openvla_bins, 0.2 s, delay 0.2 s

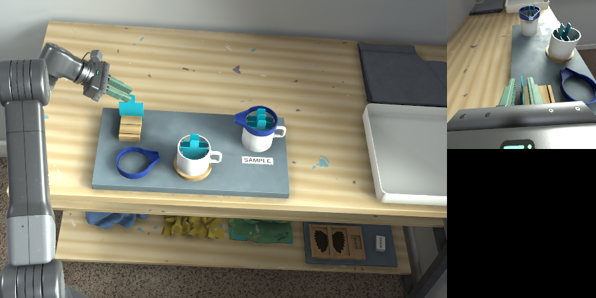R -274 -156 1827, 79 37 49, 1 79 -61, 22. Base. Camera 1512, 9 -61 -79

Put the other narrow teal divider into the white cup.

129 128 129 128 128 128 50 128 128 128
